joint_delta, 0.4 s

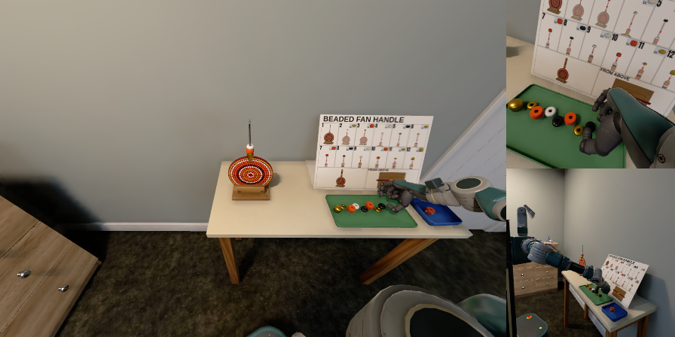R joints 84 117 -109 80 142 -41 -32, 277 -640 33, 18 38 -91, 90 -44 -1, 21, tips 16 21 107, 17 72 107, 7 43 74, -10 40 66, -21 39 60. Torso joints 526. Base. Head -25 42. Camera 125 -42 554, 67 -31 -67, -42 -91 0

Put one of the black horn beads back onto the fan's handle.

R515495476489508505483501t500499500i500500500m500501499r500500499l500500499 B500500500 E501500
